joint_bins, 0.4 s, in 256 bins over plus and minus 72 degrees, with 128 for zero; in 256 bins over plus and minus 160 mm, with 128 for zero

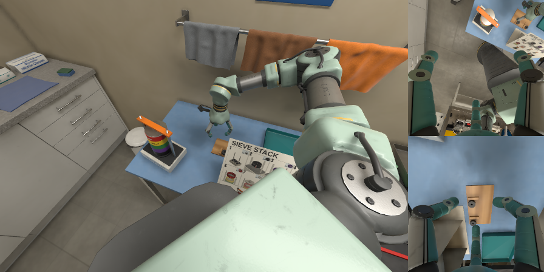R joints 93 58 -118 105 -118 77 -69, 454 -350 966, 1 -1 -100, 10 -100 1, 73, tips 0 -44 147, 38 22 146, -39 22 147. L joints 146 -3 -134 32 -98 163 -134, 478 69 1532, 0 0 -100, 0 -100 0, 142, tips 0 82 147, 71 -41 147, -71 -41 147. Torso joints 502. Base. Head -32 52. Camera 90 -42 1530, 52 -32 -79, -53 -85 0

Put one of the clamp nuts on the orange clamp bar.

118 133 127 130 122 118 136 102 128 133 128 124 126 128 133 125 128 128 128 128 128 128 128 128 255 128 128 128 128 128 128 128 128 128 128 128 128 128 128 128
